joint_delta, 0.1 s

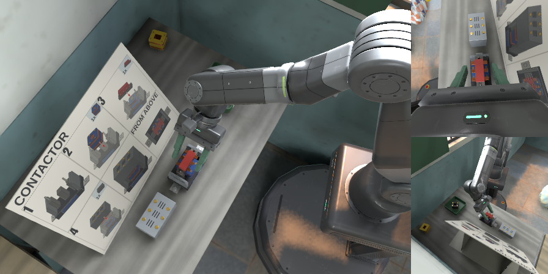R joints 1 39 85 47 56 76, 571 80 82, 16 60 -78, 97 -25 0, 56. Torso joints 414. Camera 480 356 982, 7 -36 -93, -96 -27 4

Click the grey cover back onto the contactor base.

R485481491488511535518
